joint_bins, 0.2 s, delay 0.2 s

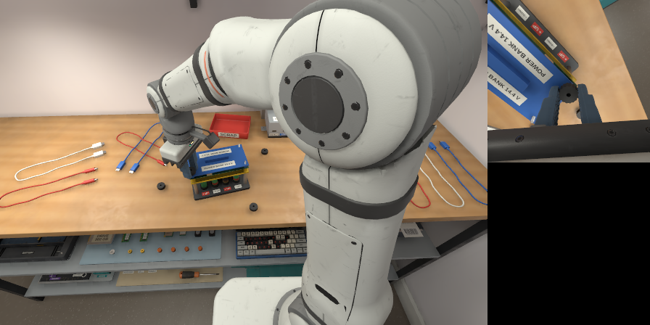R joints -41 10 112 0 57 154, 394 288 120, 0 0 -100, -92 40 0, 23. Torso joints 372. Base. Camera 2 149 582, 67 -1 -74, -1 -100 0

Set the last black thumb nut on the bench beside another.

129 128 128 128 128 62 42 128 128 128 128
